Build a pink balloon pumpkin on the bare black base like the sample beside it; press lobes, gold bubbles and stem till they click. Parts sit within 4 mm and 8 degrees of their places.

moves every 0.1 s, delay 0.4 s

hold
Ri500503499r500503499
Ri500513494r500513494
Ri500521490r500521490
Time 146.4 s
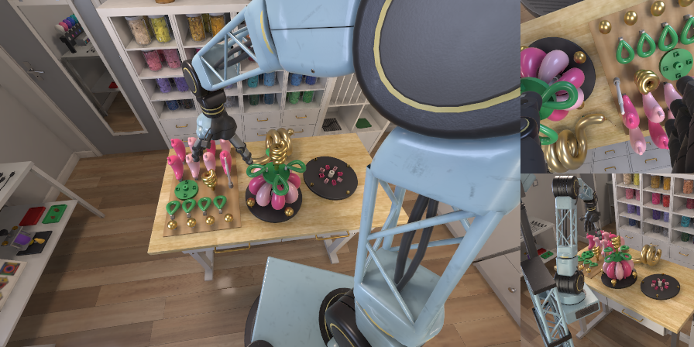C553 R467626367500600500402500522152t500408676i530590678m500590678r470590678e534508285

Ri500528482r500528482
Ri500521485r500521485
Ri500512490r500512490
hold
Ri500508494r500508494
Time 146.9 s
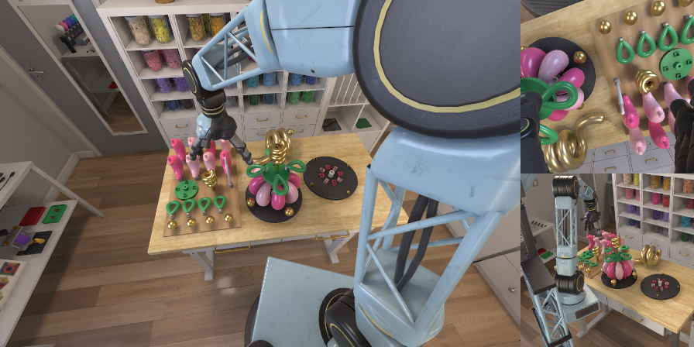C553 R467626367500600500402500522152t500408676i530611668m500590678r470611668e534508285

Ri500507494r500507494
Ri500505496r500505496 B500500504
Ri500503497r500503497 B502500513
B503500527
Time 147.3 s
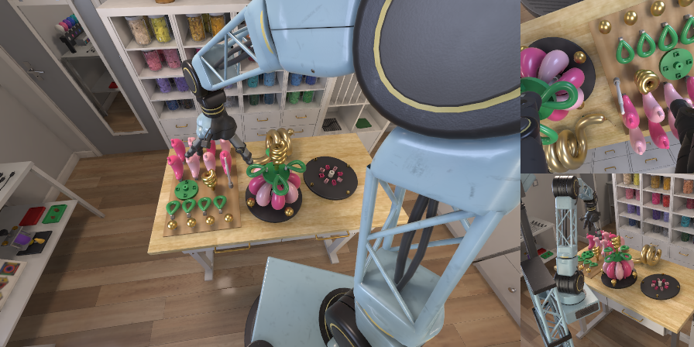C553 R467626367500600500402500522152t500407676i530618663m500590678r470618663e534508285

R499500499i500502498r500502498 B505500541
B506500553
Ri500504496r500504496 B507500562
R499500500 B508500568
